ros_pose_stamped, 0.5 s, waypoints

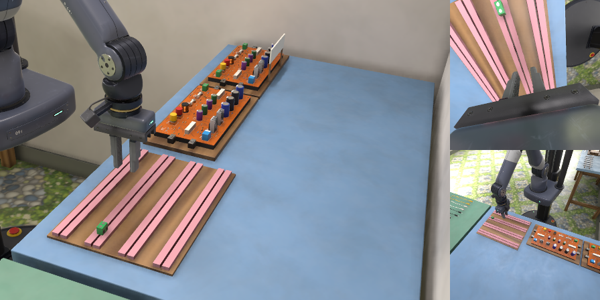R 487 -28 88, 0 0 -100, -98 -20 0, 26. Base. Camera 1107 -740 696, -41 75 -52, 85 52 6
pose: {position: {x: 0.4870, y: -0.0280, z: 0.0875}, orientation: {x: -0.775, y: 0.632, z: 0.003, w: 0.001}}
gripper: {position: 0.0260}
base: {forward: 0.0000, left: 0.0000, turn_left: 0.000}

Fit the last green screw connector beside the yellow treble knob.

pose: {position: {x: 0.5234, y: -0.1419, z: 0.0731}, orientation: {x: -0.775, y: 0.632, z: 0.000, w: -0.001}}
